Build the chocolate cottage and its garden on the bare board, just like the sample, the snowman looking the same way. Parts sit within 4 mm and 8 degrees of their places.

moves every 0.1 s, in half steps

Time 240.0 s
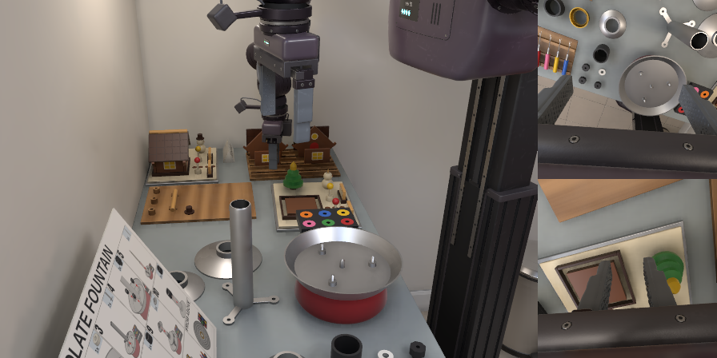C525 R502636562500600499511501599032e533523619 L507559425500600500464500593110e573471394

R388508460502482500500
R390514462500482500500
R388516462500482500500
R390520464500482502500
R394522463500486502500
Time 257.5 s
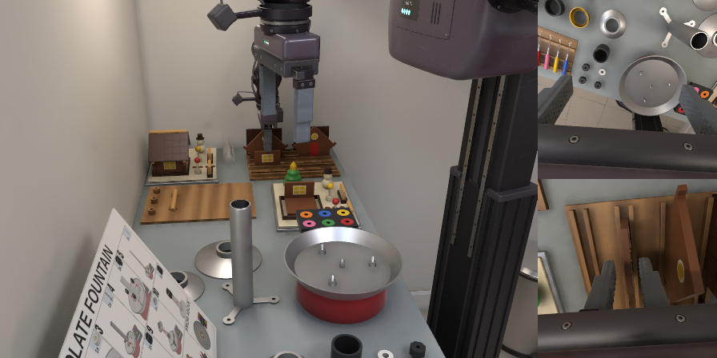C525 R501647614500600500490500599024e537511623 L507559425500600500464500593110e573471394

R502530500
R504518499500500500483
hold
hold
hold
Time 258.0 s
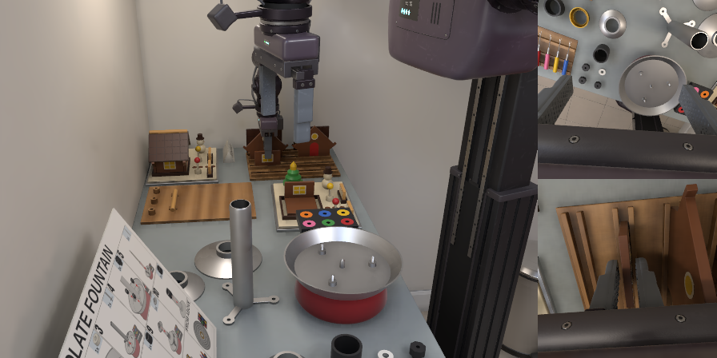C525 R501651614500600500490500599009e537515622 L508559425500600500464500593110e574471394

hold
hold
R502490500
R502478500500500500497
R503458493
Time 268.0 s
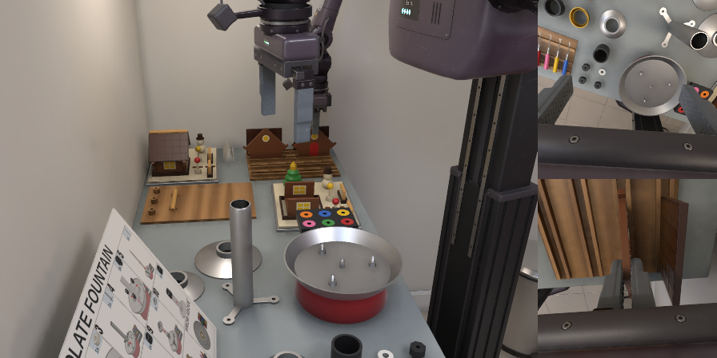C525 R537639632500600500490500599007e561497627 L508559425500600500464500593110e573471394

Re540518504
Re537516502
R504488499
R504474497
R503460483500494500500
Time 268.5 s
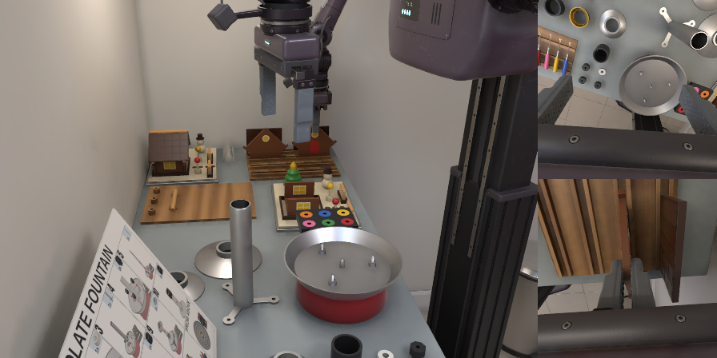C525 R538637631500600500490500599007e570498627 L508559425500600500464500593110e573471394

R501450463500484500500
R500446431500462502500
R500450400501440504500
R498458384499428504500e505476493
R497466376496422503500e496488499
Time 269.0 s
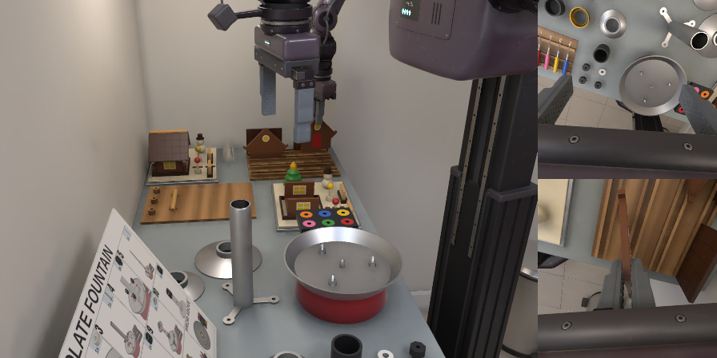C525 R537625614498600500456500590007e574489625 L508559425500600500464500593110e573471394

R499472376496422503500
R500476373496422503500
R500482373496422503500
R501486375496426503500
R501490406496446501500
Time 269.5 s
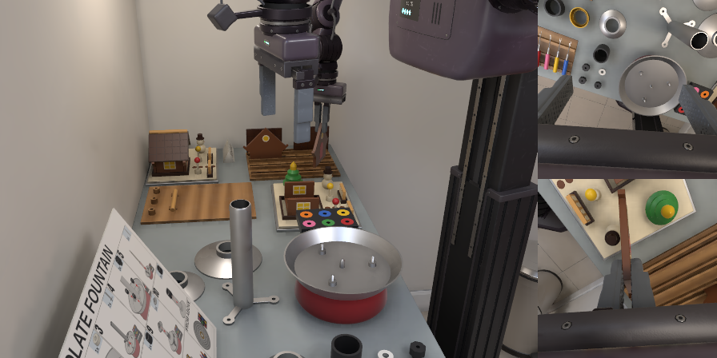C525 R537618579498600495407500536007e562493626 L507559425500600500464500593110e573471394

R501496447498470500500e466534505
R502500471498484500500e480528502
R503500477498486500500e482524502
R503500475498486500500e482524502
R503500473498488500500e480528500
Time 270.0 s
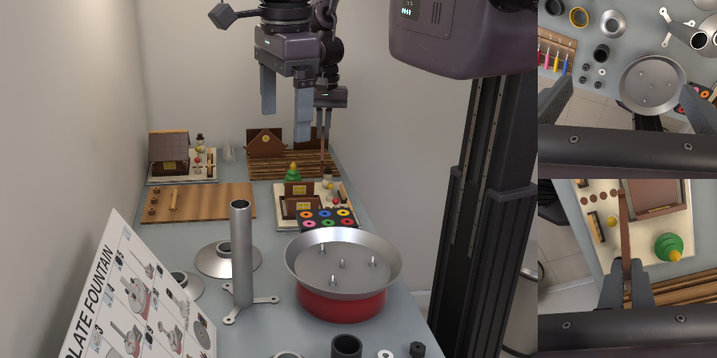C525 R537618566499600493400500509007e556501627 L508559425500600500464500593110e573471394

R503500475500488500500e493538504
R501500473500486500500e503548504
R501500473498486500500e505552505
R504502469498486500500e485546497
R502510451500492500500e408528480
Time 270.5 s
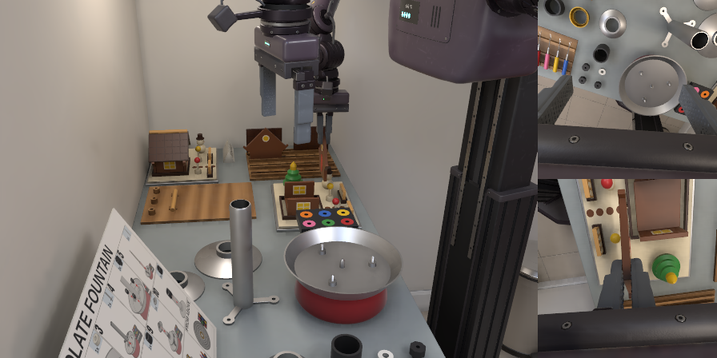C525 R537619558500600492400500496007e555512628 L508559425500600500464500593110e574472394

R499524437
R498540451
R501548475e431524465
R505538493e472520481
R508524500e491514494
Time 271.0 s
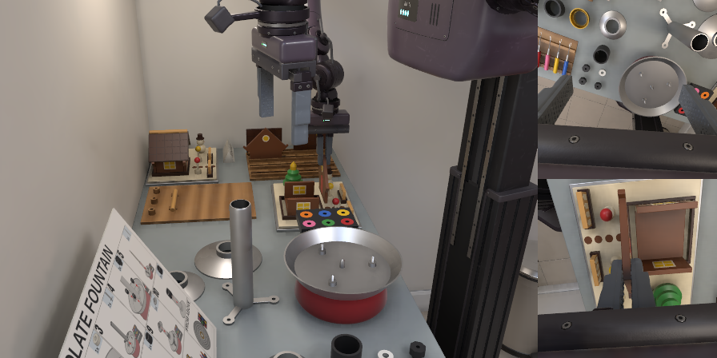C525 R536629548501600492400500495007e529518618 L507559424500600500464500593110e573471394

R506512501
hold
hold
hold
R500498500
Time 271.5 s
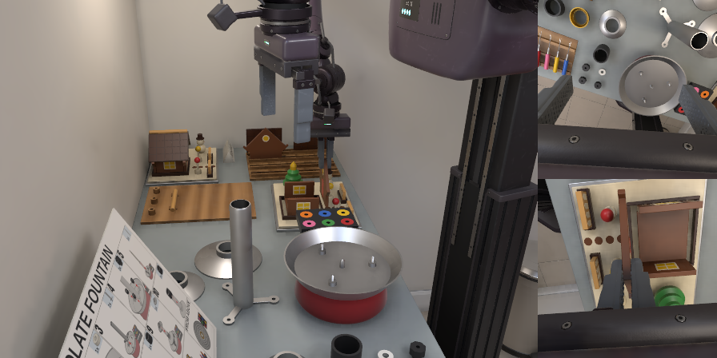C525 R537630548500600492400500495007e528519618 L508559425500600500464500593110e573471394

hold
R500500500
R492508500
R485512499
R487512499
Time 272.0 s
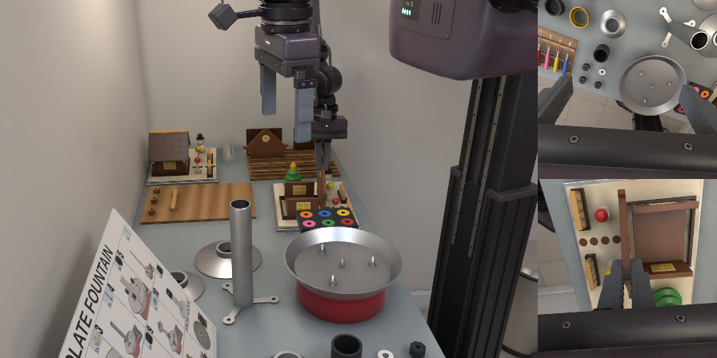C525 R535632548500600492400500495007e527519617 L508559425500600500464500593110e573471394

R491510498
R498508498e497510495
R502508500
R503506504
R503508505
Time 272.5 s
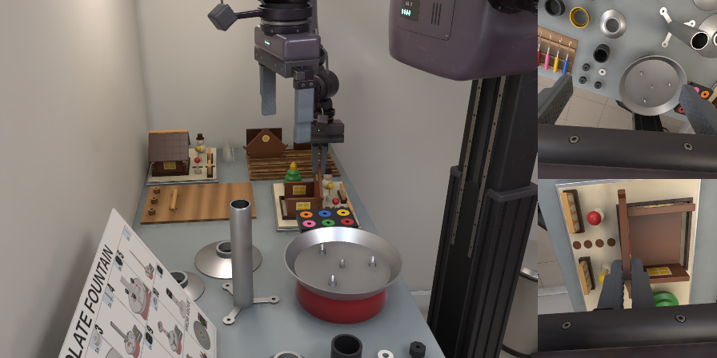C525 R533634548500600492400500495007e526521616 L508559425500600500464500593110e573471394

R502508508
R502510508504500499500
R503512504508500500500
R502512498510500500500
R501514494508500500500
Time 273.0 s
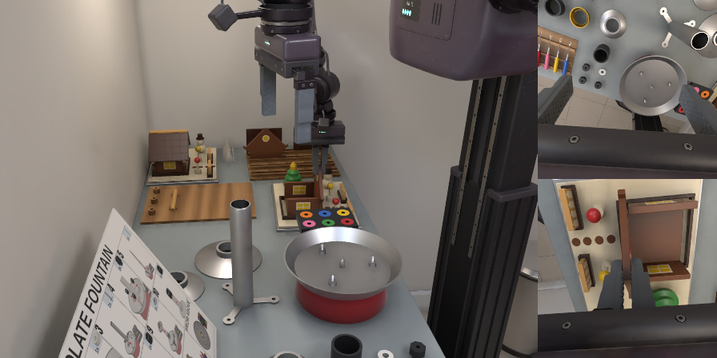C525 R533635548500600498400500494007e522523613 L508559425500600500464500593110e573471394

R501512494504500499500
R502510498500500500500
hold
hold
hold
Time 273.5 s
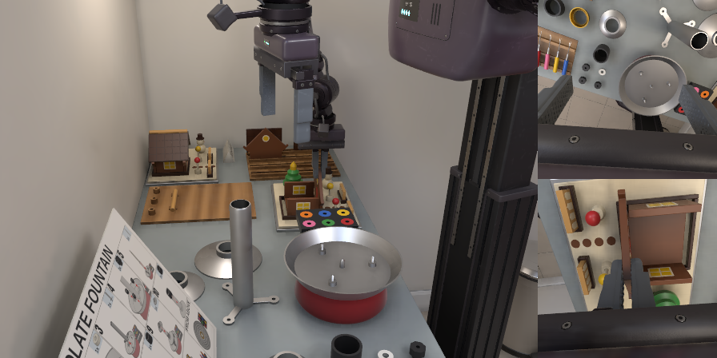C525 R533636547500600500400500494007e519525610 L508559425500600500464500593110e573471394

R502504498
R502510498
hold
hold
hold
R502502500500500502512
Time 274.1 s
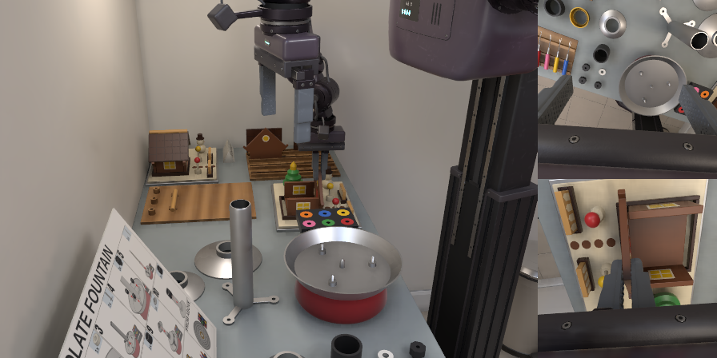C525 R533638547500600500400500494007e519526610 L508559425500600500464500593110e573471394

hold
hold
R500502500502500500500
hold
hold
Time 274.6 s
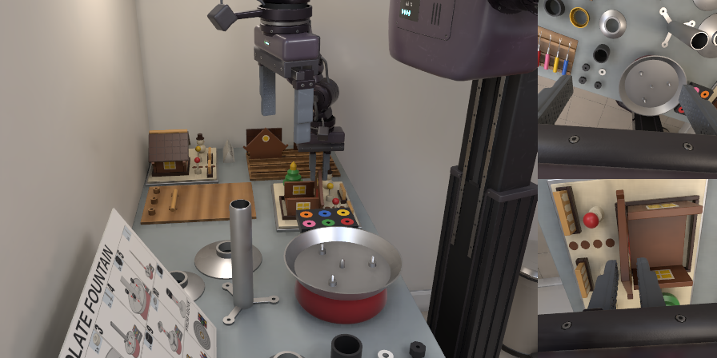C525 R533638547500600500400500494019e518526609 L507559425500600500464500593110e573471394

R504490499
R504476499
R502462502
R502452502
R495452515500506500505
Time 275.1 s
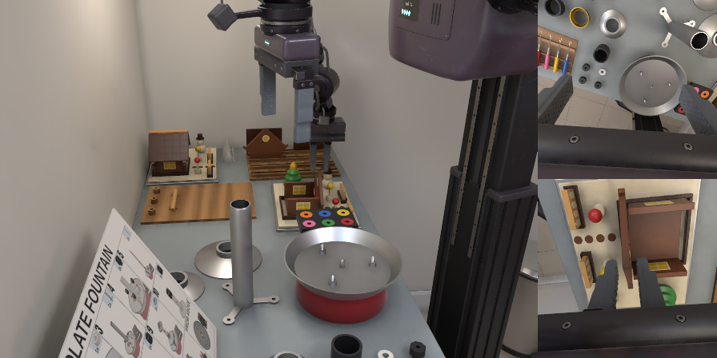C525 R533632547500600500400500494019e521523612 L508559425500600500464500593110e574471394

R484462542500516500500
R474472573500534500500
R465476599500558500500
R458480613500574500500
R455486618500578500500e608464527
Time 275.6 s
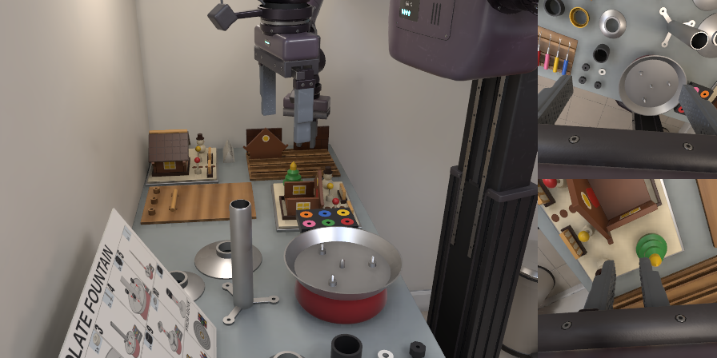C525 R524622568500600500407500536024e547510626 L508559425500600500464500593110e574471394

R451490620500578502500e587478515
R451492618500578502500e560486506
R453494620502578500500e539494502
R453496620502578500500e523504501
R455500618500574500500e506508501
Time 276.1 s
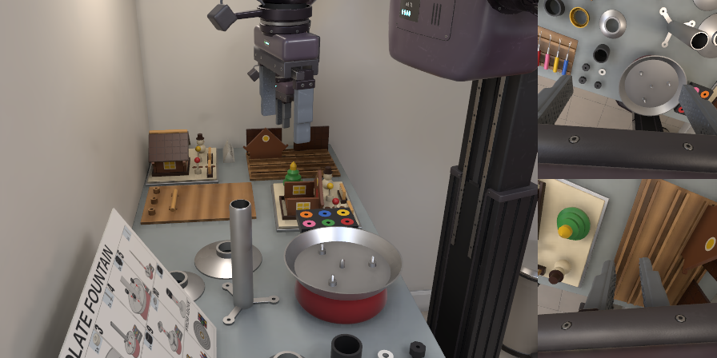C525 R510621601500600500456500590024e564506628 L507559425500600500464500593110e573471394

R458506613500566500500e490510500
R461512598500546502500
R467514578502520502500
R481516555
R490516531
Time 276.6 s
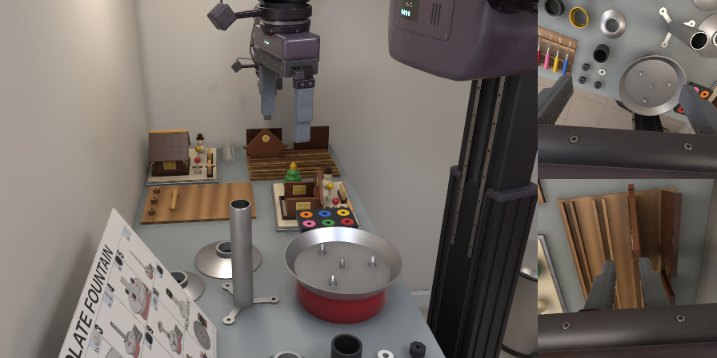C525 R500625626500600500490500600024e559508628 L507559425500600500464500593110e574471394

R497512513
hold
hold
hold
hold
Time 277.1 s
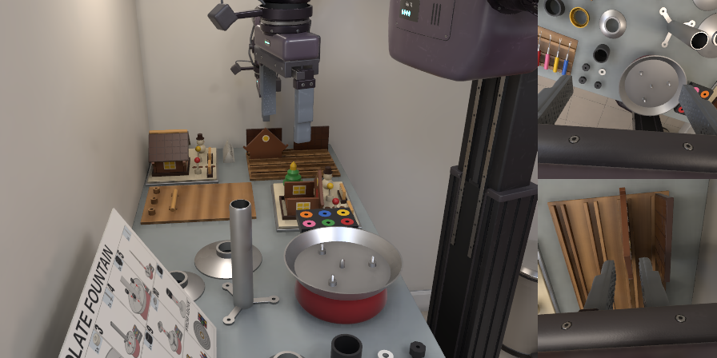C525 R499626628500600500490500599024e557509628 L508559425500600500464500593110e574471394

hold
hold
R501498496
hold
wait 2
R502510500
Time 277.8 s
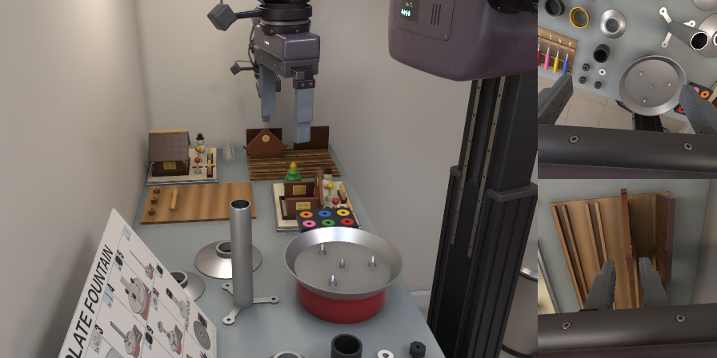C525 R499626627500600500490500599024e557509628 L508559425500600500464500593110e574471394

R502520500
R504528499
R504534499498500500500
R502536500
R502532500
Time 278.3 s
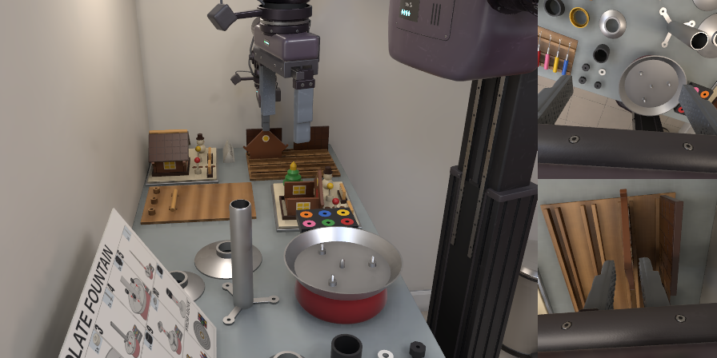C525 R499635627500600499490501599024e551510627 L507559425500600500464500593110e574471394

R502524500
R502516500502500500483
R504508499
hold
hold
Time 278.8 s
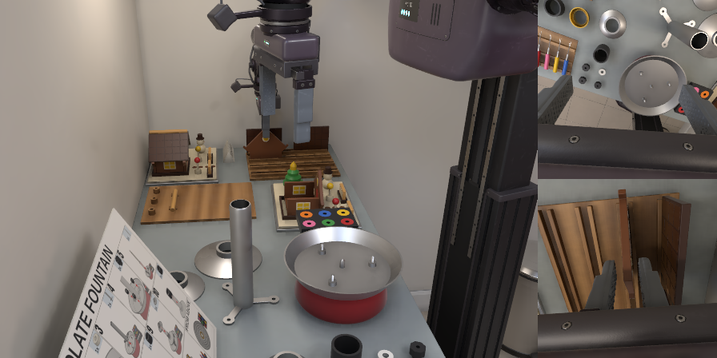C525 R499639628500600500490500599016e547511626 L507559425500600500464500593110e574471394

hold
R502496498500500502497
R502494498
R502484500
R501472496
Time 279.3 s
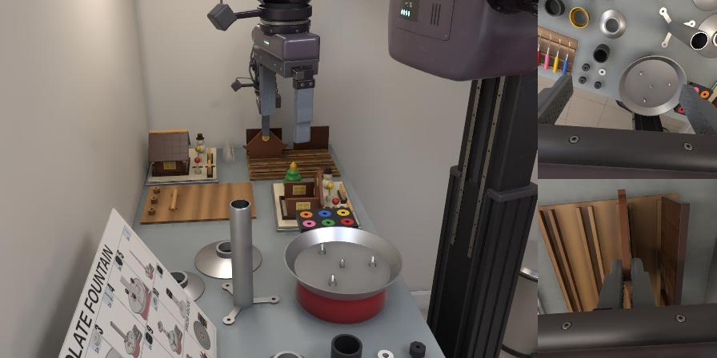C525 R499638628500600500490500599007e549511626 L507559425500600500464500593110e574471394

R504466481500496500500
R506462458498486500500
R509462427498460502500
R512464399500436502500
R512466383499424504500
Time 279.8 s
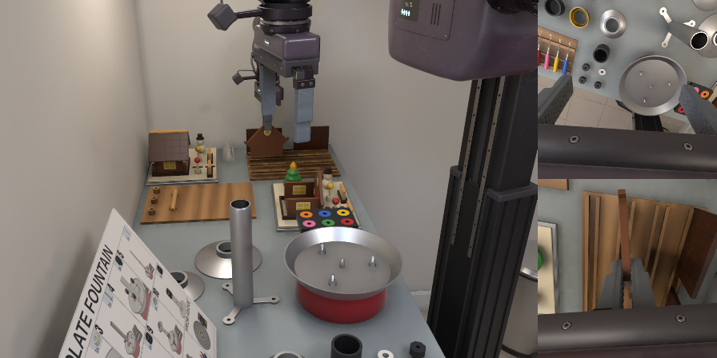C525 R501629612499600499462500593007e555508627 L508559425500600500464500593110e574471394

R511470377497420505500
R513474375496418503500e479508498
R514476372496416503500e464516495
R514480372496418503500
R514484372496420501500
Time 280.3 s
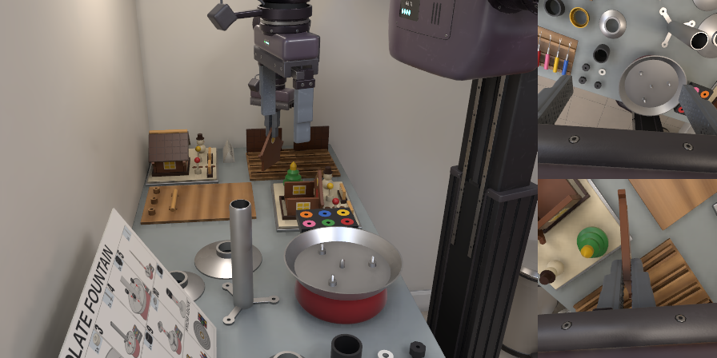C525 R504622578498600495408500538007e548510626 L508559425500600500464500593110e573471394

R515490374496426501500
R514494381496438501500
R514502399498464500500
R511512424498490500500
R507528456
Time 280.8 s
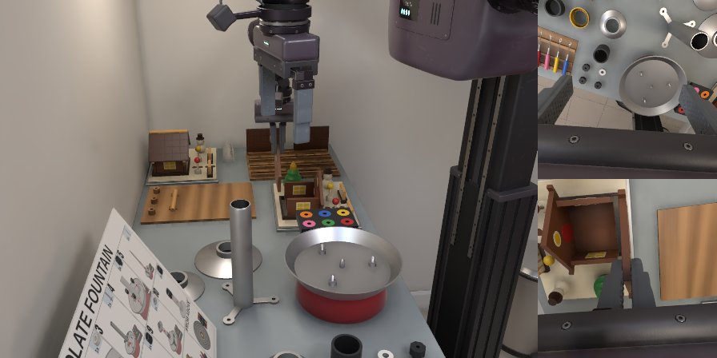C525 R508622549500600492400500494007e527517617 L507559425500600500464500593110e573471394

R504538481
R503536495500500500500
R502524500e483506485
R502512500
hold
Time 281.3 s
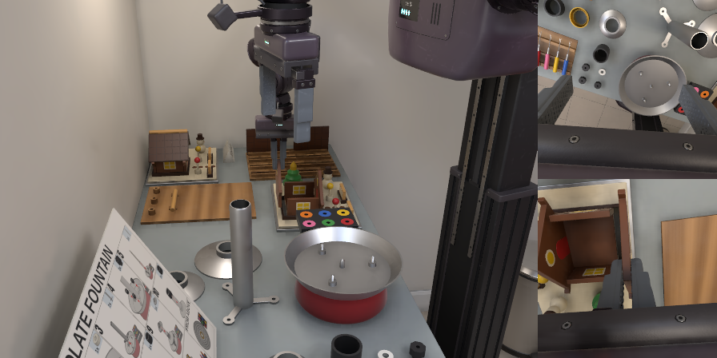C525 R508630546500600492400500494007e522520613 L507559425500600500464500593110e574471394

hold
hold
hold
hold
R510504500
R519510502
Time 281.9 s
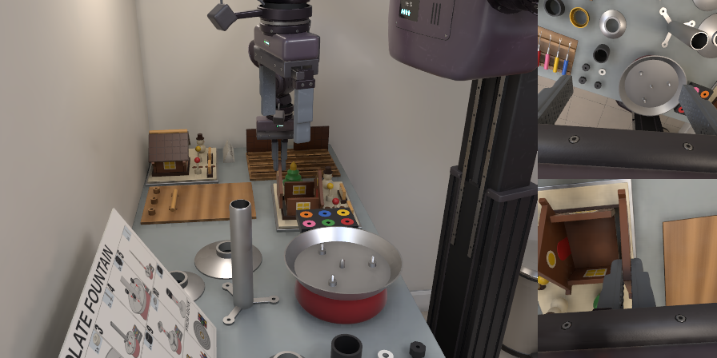C525 R509631547501600492400500494007e522520613 L507559425500600500464500593110e574471394

R521512502
R515512501
R510510500
R504506499
R502506500
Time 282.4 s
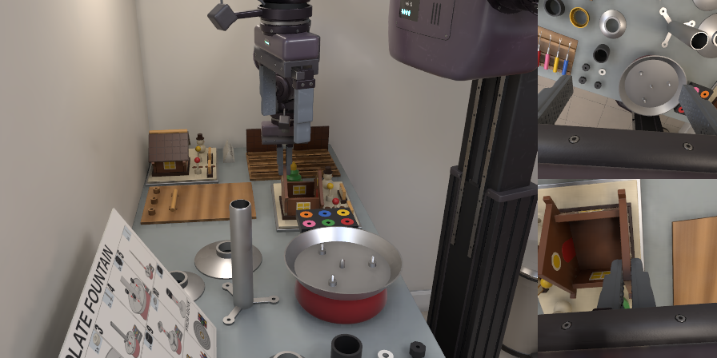C525 R511634547500600492400500494007e522521613 L508559425500600500464500593110e574471394

R502506502
R503502504
R501500506502500500500
R502502502506500501500
R503502493511500502500
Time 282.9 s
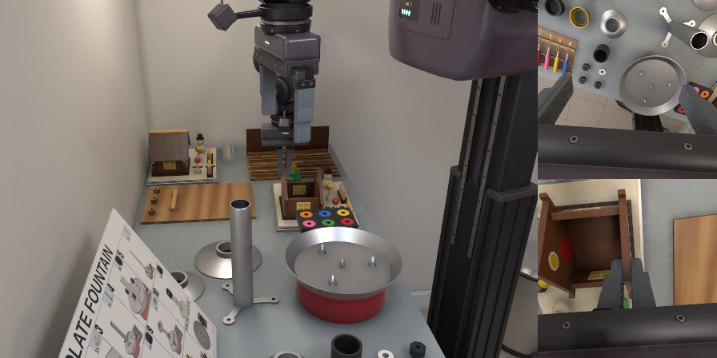C525 R512636547500600495400500494007e521522612 L508559425500600500464500593110e574471394

R502502491510500500500
R502502491508500500500
R501500494
hold
hold
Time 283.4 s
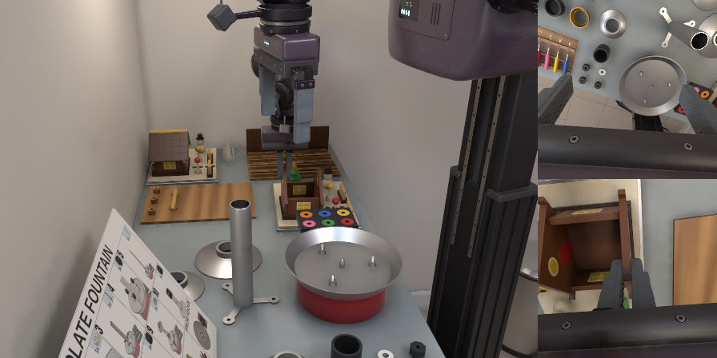C525 R511636546500600500400500494007e516524608 L508559425500600500464500593110e574471394

hold
R502504498
R502510498
hold
hold
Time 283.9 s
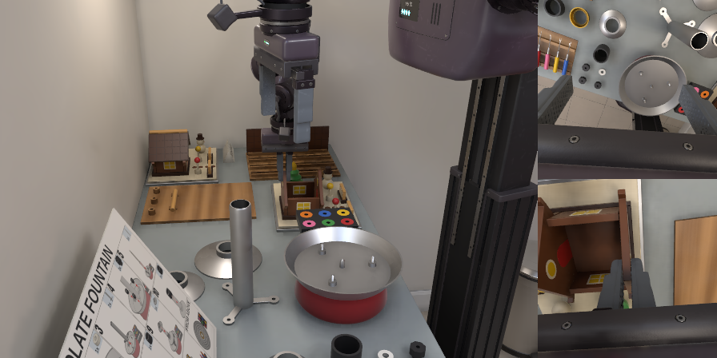C525 R511638546500600500400500494007e516525607 L507559425500600500464500593110e574471394

hold
R504500499500500500512
hold
hold
hold
R502492500
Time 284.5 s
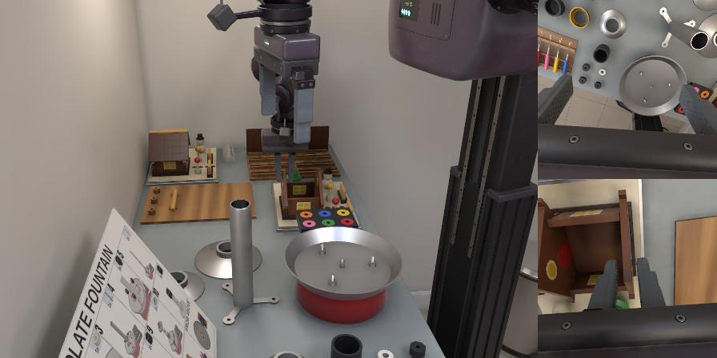C525 R512638546500600500400500494019e516525607 L508559425500600500464500593110e574471394

R502478500
R502462500
R502452502
R501454514500502500505
R498464537500508500500
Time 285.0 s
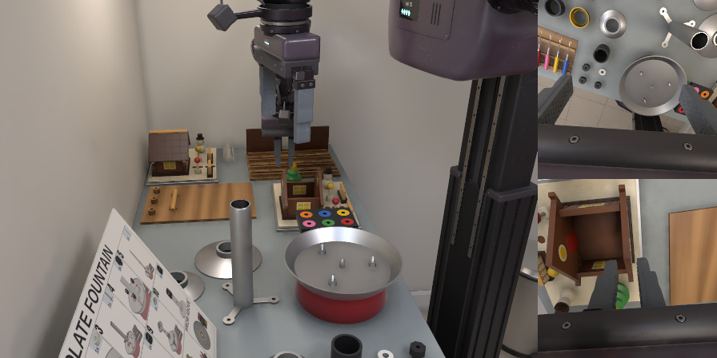C525 R511627548500600500400500496019e519521611 L508559425500600500464500593110e574471394

R494476569500524500500
R491484596500546500500
R491488614500562500500
R489492623500568500500
R487494623500570500500
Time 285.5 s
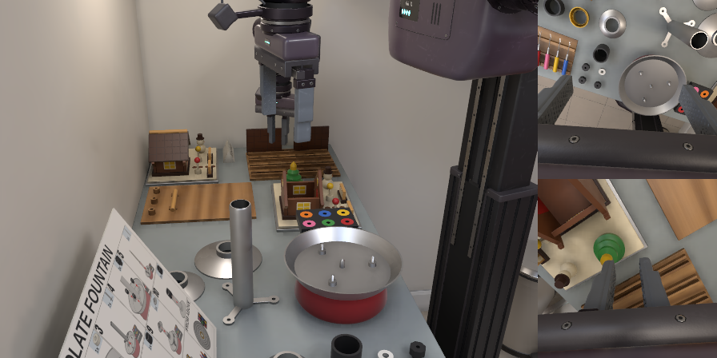C525 R508624574500600500408500539024e542511624 L508559425500600500464500593110e574471394

R487496623502570500500e572480520
R487500623502570500500e560490512
R486502621500568502500
R489506623500568500500
R489508623500570500500
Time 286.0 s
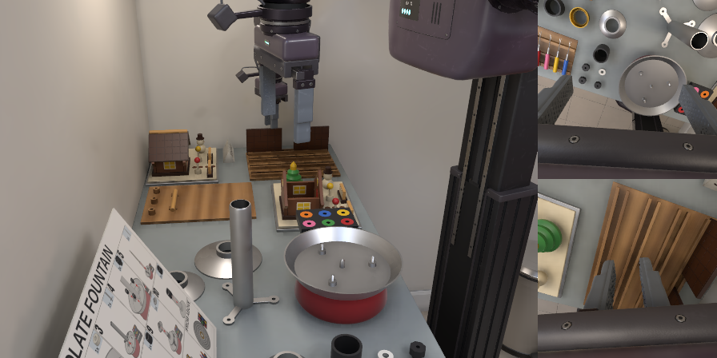C525 R503625611500600499458501591024e557507628 L508559425500600500464500593110e573471394

R488510619502562500500
R489512615502548500500e490510500
R490516598500532502500e485516499
R494518577500514502500e475510497
R497518554e471508496
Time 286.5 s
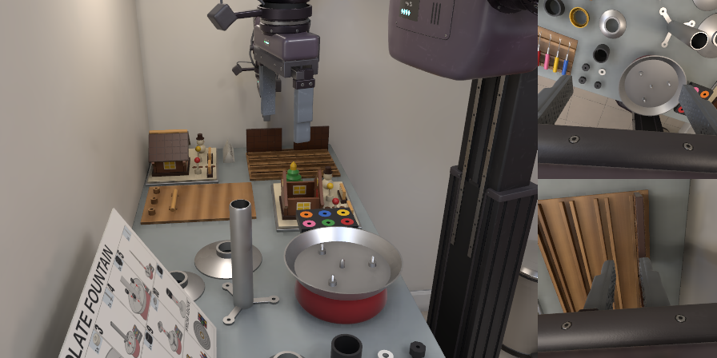C525 R500630638500600499490501599024e555509628 L507558425500600500464500593110e573471394

R498518529
R500512512
hold
hold
hold
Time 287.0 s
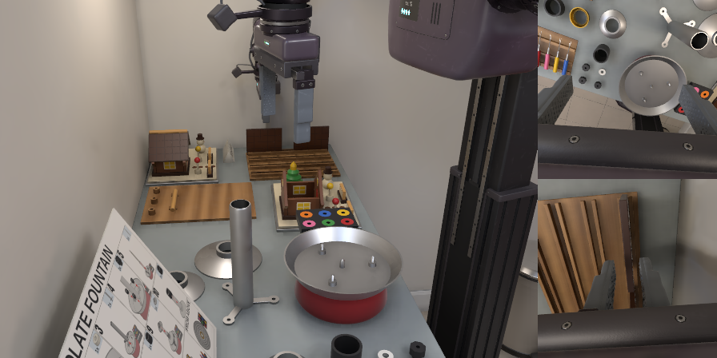C525 R499632641500600500489500599024e552510627 L507559425500600500464500593110e574471394

hold
R500510498
R496522499
R496530499
R498534498
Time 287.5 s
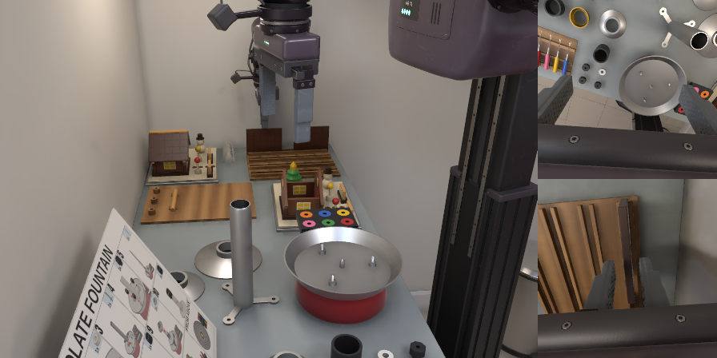C525 R498638641500600500489500599024e547511626 L507559425500600500464500593110e573471394

R502528498
R504518497500500500482
R504508497
hold
hold
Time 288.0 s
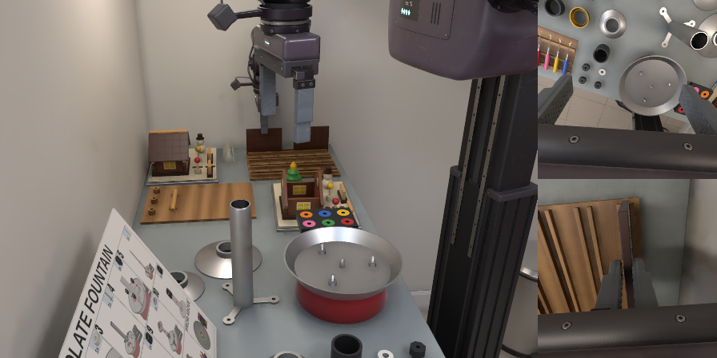C525 R498642641500600500489500599008e543512625 L508559425500600500464500593110e574471394

R502498500
hold
R502496500
R502486500500500500497
R504474497
R507462482
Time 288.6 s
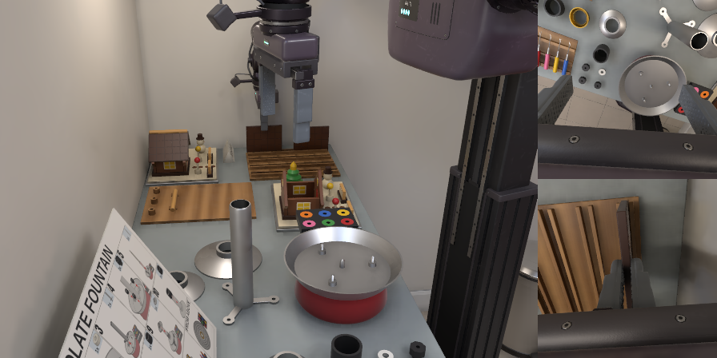C525 R498638640500600500489500599007e545512625 L507559425500600500464500593110e574471394

R513452463496500501500
R519446435486502501500
R526442409477502499500
R529444392471502496500
R531446383467502497500
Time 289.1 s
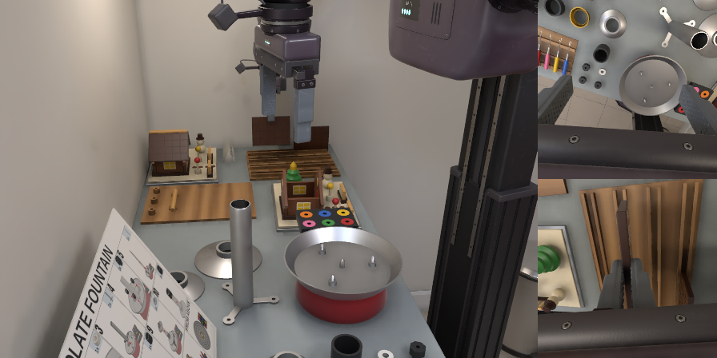C525 R504624618502598481491519598007e559507628 L508559425500600500464500593110e574471394

R532452379467502497500
R532456379467502497500
R532460377467502499500
R533464375467502499500
R533472373467502497500e519510502
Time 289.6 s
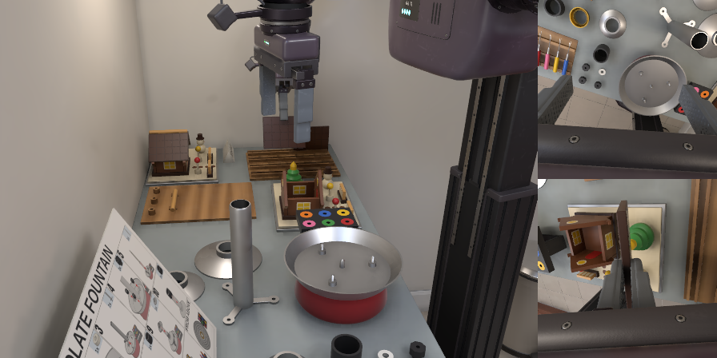C525 R513613585503588453493547588007e569505628 L508559425500600500464500593110e573471394

R533480373465502497500e513520501
R531492373465502499500
R531506375469502498500
R528528388475502499500
R522546408484500499500e414510499
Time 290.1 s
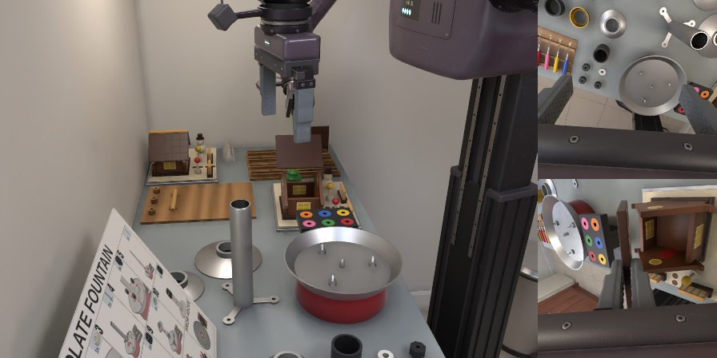C525 R521616553504572431496569572007e566510628 L508559425500600500464500593110e573471394

R516554438492500500500e396504493
R512554461e405508487
R506542480e432510488
R506528491e457510491
R505512497
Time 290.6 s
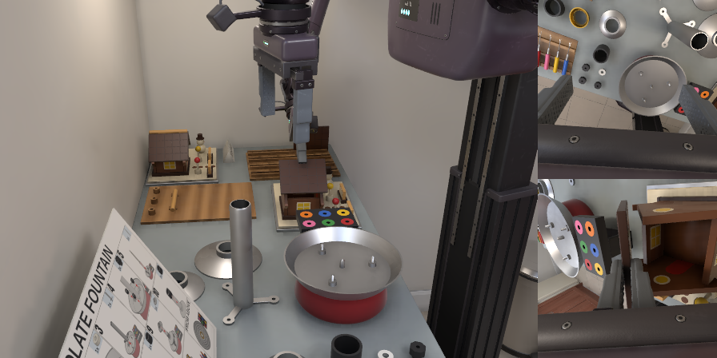C525 R523627545504571429496571571007e546512626 L507559425500600500464500593110e573471394

hold
hold
hold
R501510496
R501520494
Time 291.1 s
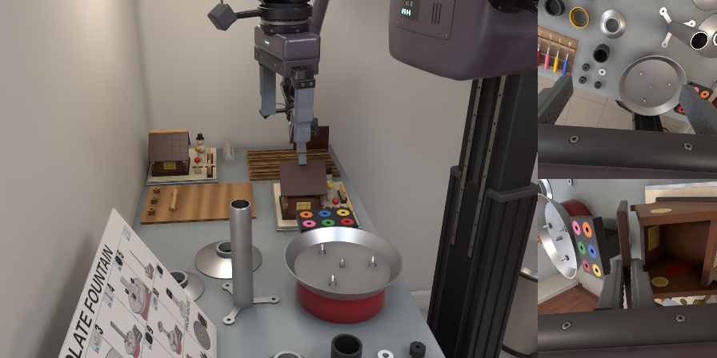C525 R523628544504571429496571571007e544512625 L508559425500600500464500593110e573471394

R503522495
R503518495
R503514495
R504508497
R502504498
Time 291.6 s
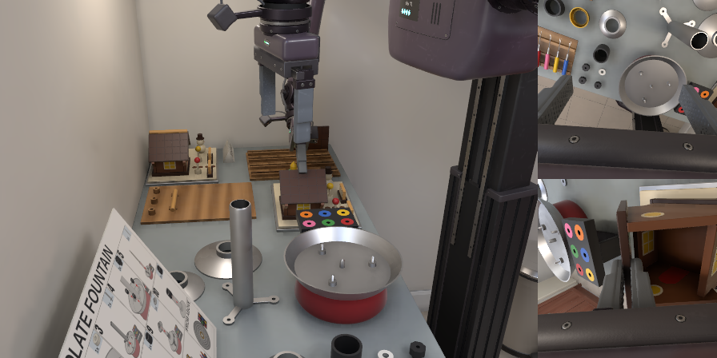C525 R523633543504571429496571571007e538515623 L507559425500600500464500593110e573471394

hold
R502500500
hold
R502500500500500500512
hold
hold
